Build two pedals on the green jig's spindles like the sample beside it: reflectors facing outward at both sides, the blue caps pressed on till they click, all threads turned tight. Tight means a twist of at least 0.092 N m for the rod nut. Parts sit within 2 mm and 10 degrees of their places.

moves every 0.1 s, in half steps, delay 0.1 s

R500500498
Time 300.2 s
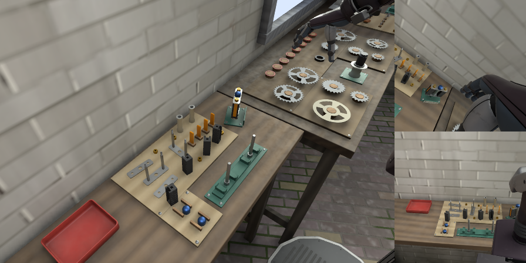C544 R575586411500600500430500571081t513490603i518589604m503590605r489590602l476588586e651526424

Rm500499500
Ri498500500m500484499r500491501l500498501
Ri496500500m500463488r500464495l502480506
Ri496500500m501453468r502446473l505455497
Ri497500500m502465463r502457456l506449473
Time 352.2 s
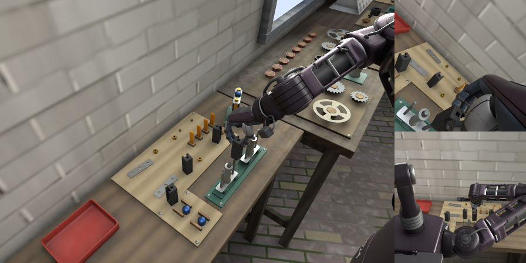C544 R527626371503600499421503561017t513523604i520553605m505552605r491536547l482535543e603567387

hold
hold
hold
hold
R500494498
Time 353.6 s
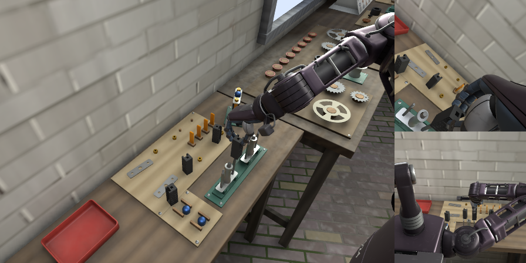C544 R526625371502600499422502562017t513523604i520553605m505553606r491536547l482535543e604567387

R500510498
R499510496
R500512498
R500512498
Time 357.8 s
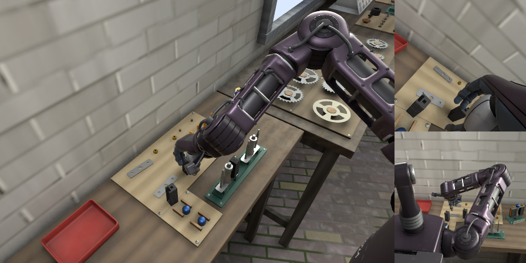C544 R492636356501600500436501577033t513517605i520562606m505562605r491534555l482533550e560562376

R452556475500510502500e436532459
R481550488
R497528497
hold
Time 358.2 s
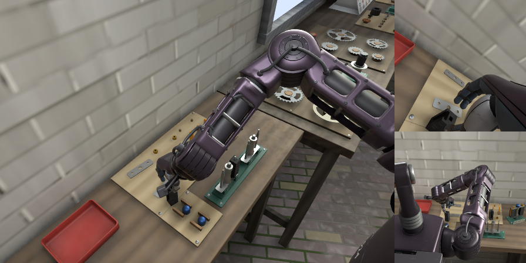C544 R483645352500600500441500581033t513517605i520562606m505562605r491534555l482533550e546567367

hold
hold
R501504498
R503512497
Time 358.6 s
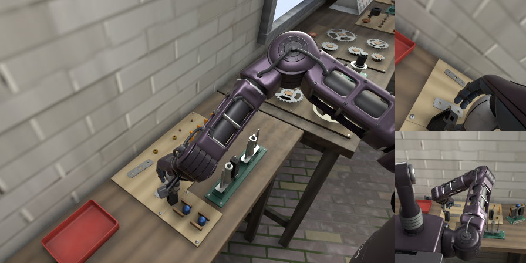C544 R483646352500600500441500581033t513517605i520562606m505562605r491534555l482533550e545568367

R503524497
R501530498
R500520498
hold
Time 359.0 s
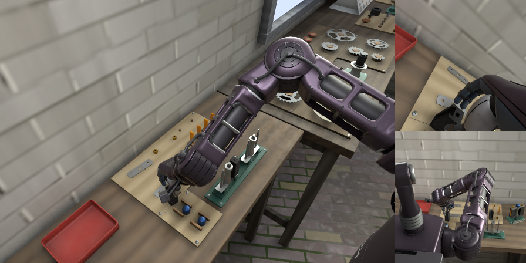C544 R484650351500600500441500581033t513517605i520562606m505562605r491534555l482533550e545571368

hold
Rt500506500i500494500m500495500
hold
Ri500493500m500495500
Rt500505500i500493500m500495500
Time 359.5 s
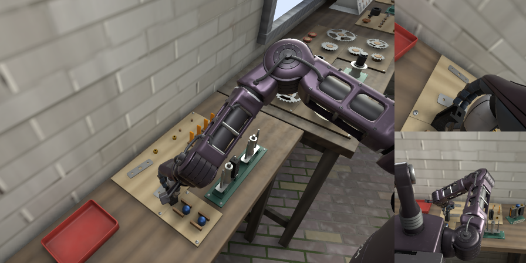C544 R484651351500600500441500581025t513521605i520558606m505559605r491534555l482533550e544571368

R501500498i500493500m500495500
Rt500499500i500499499m500495500
Rt500503499i500496499m500499500
Rt501509498i499495499m500499499r500500499l500500499
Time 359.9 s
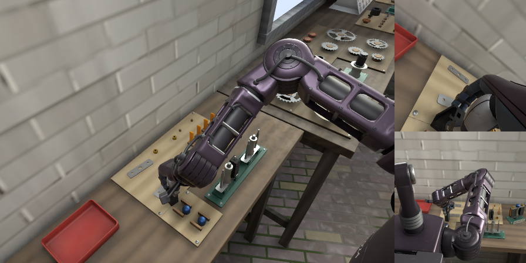C544 R484651352500600500441500581019t513522605i520553606m505554606r491534555l482533550e544571368

Rt501514496i499493498m500497498r500500497l501500498
hold
Rt501512497i499492497m500495498l501500498
Ri499492498r500500498l501500498
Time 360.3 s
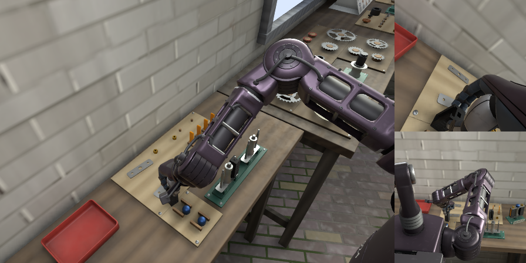C544 R484651352500600500441500581017t513524604i520553606m505554605r492534553l482533548e544572368

Rr500500498
Rr500500498l500500498
hold
Rr500500498l500500498
R501480498
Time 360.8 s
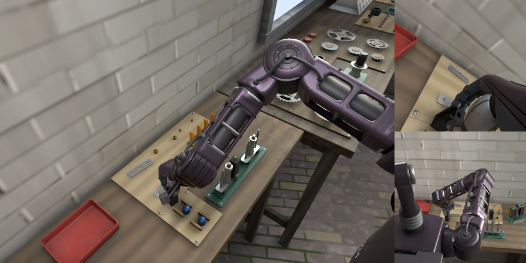C544 R484651351500600500441500581017t513523604i521552606m506554605r492533551l482533546e544572368

R502448500
R511416501502498501500t502512497r500501498l500501499e526444506
R526400504502494500500e544428511
R550400508500488500500e568426524
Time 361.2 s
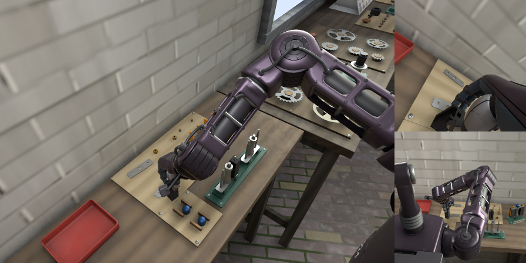C544 R484642352500600500441500580017t512523604i520552606m506554605r492534549l482533544e547566368

R576410516500482500500e594436538
R605430523500478500500e620450550
R625452528500474498500e642472554
R616480524500474498500e635496550
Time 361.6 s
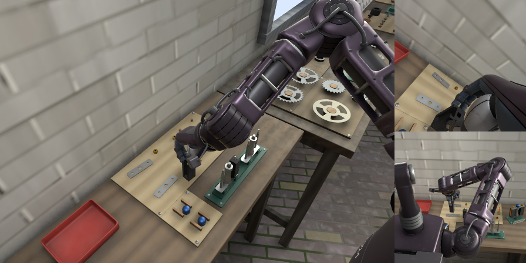C544 R498624355499600501432499573017t513523604i520552606m506554605r492534548l482534543e565553375

R587510517500480498500e598516537
R550524508500488498500e553520521
hold
hold
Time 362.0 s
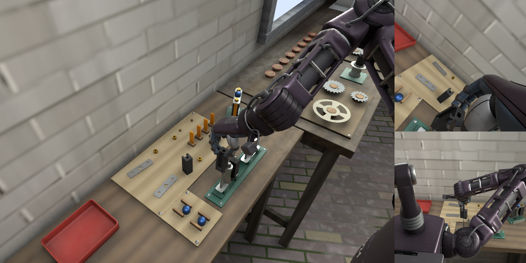C544 R517624359499600500423499563017t513523604i520552606m506554605r492534548l482534543e585554382

R500500498
hold
hold
hold
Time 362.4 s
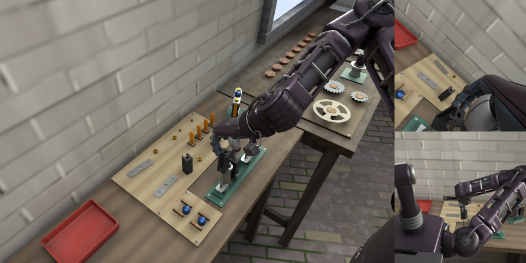C544 R517625359500600500422500563017t513523604i520552606m506554605r492534548l482534543e586554383

R500500498500504500500
R500502498500510500500
R500506498500510500500
R500510498500506500500
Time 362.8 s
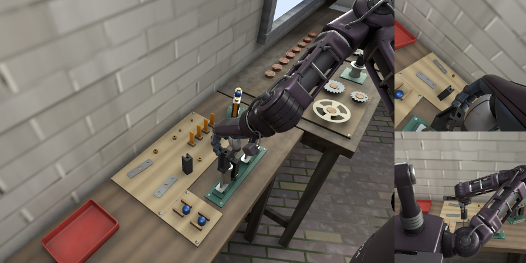C544 R517625359500600500424500565017t513523604i520552606m506554605r492534548l482534543e585555382

R500512498
R500512498t503512497r500501499l500501499
R499510496
R499512496
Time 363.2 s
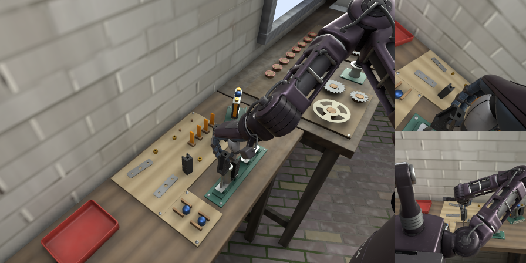C544 R517627359500600500426500567017t513523604i520552606m506554605r492534548l482534543e583556383

R500512498
R501512498
R501510498
R501508498
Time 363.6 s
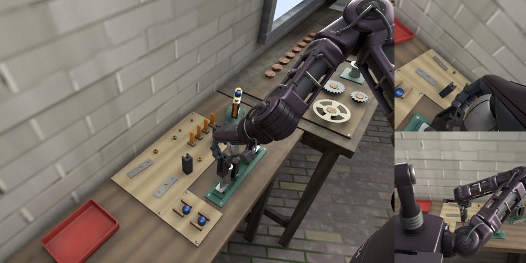C544 R517630359500600500426500567017t514523605i521553606m506553605r492535547l482535543e582558383

hold
hold
hold
R500520498
